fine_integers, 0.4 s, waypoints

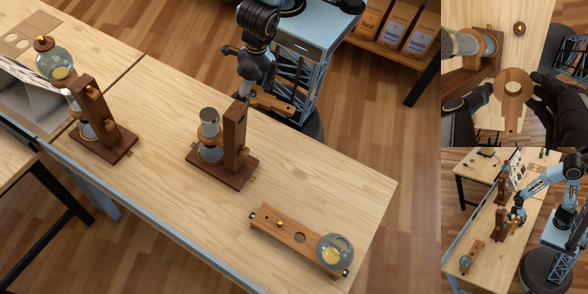R 415 119 264, 0 1 -100, -99 -16 0, 78, tips 0 -54 176, 30 38 178, 0 47 178, -30 35 178. Camera 1036 487 1116, -40 -33 -86, -61 80 -2
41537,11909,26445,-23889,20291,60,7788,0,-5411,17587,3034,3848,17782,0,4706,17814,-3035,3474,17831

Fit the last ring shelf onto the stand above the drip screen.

48244,-2125,32221,-22978,21466,19,6312,0,-3342,17389,3034,2710,17587,0,3568,17710,-3034,2350,17606
